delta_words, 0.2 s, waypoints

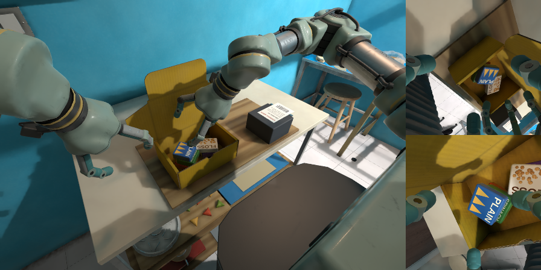R -39 343 410, -53 84 15, 72 54 -43, 89, tips 0 -53 146, 45 27 146, -46 27 146. L -177 285 279, 8 90 44, -54 -33 77, 90, tips 0 53 147, 46 -26 147, -46 -26 147. Base. Camera 503, -2 67 74, 100 3 0

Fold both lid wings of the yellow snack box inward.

R right 60 up 25 away 10 tipnear 8 cw 11 close 1t500500500i500500500m501500501 L right 9 down 3 away 1 tipnear 4 ccw 9 tipright 6 open 1t500500500i500500500m500500500 B500500500
